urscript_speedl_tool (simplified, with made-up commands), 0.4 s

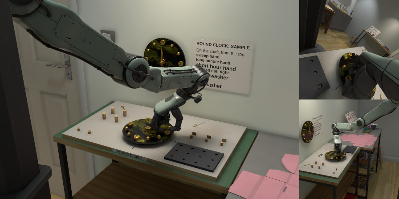R 53 613 1156, 0 100 0, -100 0 0, 10, tips 23 35 128, 24 74 130, 8 54 75, -13 51 67. Base. Camera 1517, -1 38 93, 100 2 0

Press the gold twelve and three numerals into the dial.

speedl(in_tool([0.000, 0.001, -0.023, 0.00, 0.00, 0.00]), a=5)
rq_move(221)
set_thumb([-0.001, -0.005, 0.000])
set_index([-0.002, 0.014, 0.000])
set_middle([0.000, 0.000, 0.024])
set_ring([0.000, -0.003, 0.021])
set_base([0.000, 0.000, 0.000])
